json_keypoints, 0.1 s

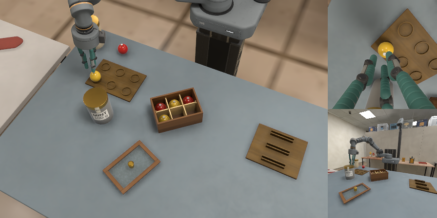R 560 -353 105, 12 -7 -99, -99 6 -13, 24. Base. Camera 1156 337 1142, -44 -27 -86, -44 90 -5
{"arm": {"points": [544.8, -345.5, 223.4, 581.7, -354.7, 107.5, 537.7, -352.0, 101.8]}, "base": [0.0, 0.0, 0.000]}

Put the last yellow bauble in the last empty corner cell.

{"arm": {"points": [544.2, -345.2, 206.5, 579.0, -354.3, 90.3, 538.9, -351.8, 85.1]}}
